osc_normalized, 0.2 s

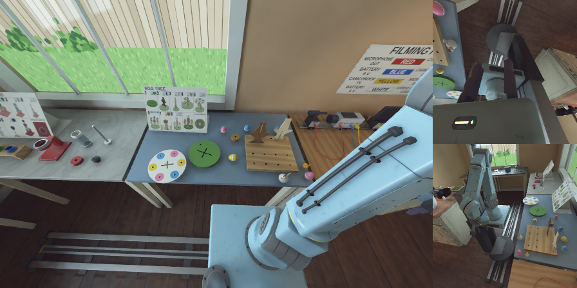R 134 -363 337, -5 -1 -100, -86 -51 5, 39. Base. Head 2 53. Camera 14 187 776, 61 2 -80, 4 -100 0

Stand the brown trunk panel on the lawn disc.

[0.216, 0.124, -0.003, 0.071, -0.010, 0.280, 0.17, 0.000, 0.000, 0.000, 0.000, 0.000]
